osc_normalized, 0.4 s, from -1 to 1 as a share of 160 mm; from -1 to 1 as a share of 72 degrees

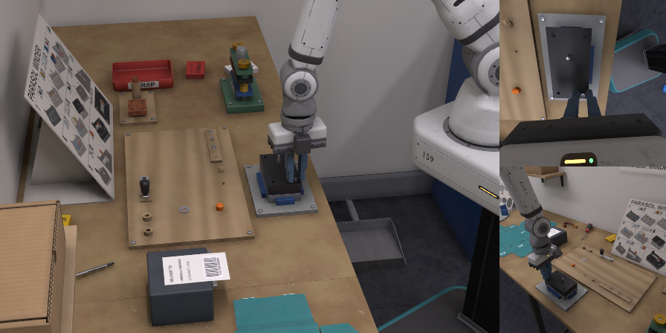R 372 -219 60, -1 0 -100, -93 37 1, 14. Base. Camera 1316 889 1020, -50 -67 -54, -80 60 0

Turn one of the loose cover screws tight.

[0.004, 0.000, -0.002, 0.007, -0.002, 0.640, 0.75, 0.000, 0.000, 0.000]
